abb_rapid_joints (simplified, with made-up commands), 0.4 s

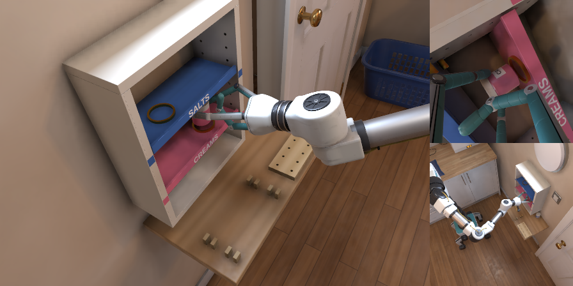R joints 41 60 -69 96 -20 -30 -25, 753 -329 255, 94 7 -34, -24 85 -47, 56, tips 0 -27 200, -38 -22 123, -28 17 201. Torso joints 435. Base. Camera 326 82 759, 49 -49 -72, -77 -62 -10
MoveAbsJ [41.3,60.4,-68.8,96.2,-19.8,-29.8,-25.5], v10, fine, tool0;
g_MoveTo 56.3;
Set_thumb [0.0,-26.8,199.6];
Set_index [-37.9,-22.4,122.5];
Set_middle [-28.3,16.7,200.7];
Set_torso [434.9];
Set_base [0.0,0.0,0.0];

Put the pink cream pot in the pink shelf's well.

MoveAbsJ [40.4,60.1,-68.2,95.5,-20.9,-29.2,-24.7], v10, fine, tool0;
g_MoveTo 41.8;
Set_thumb [0.0,-19.4,198.0];
Set_index [-37.8,-22.4,122.5];
Set_middle [-21.7,6.8,198.6];
Set_base [0.0,-0.1,0.0];
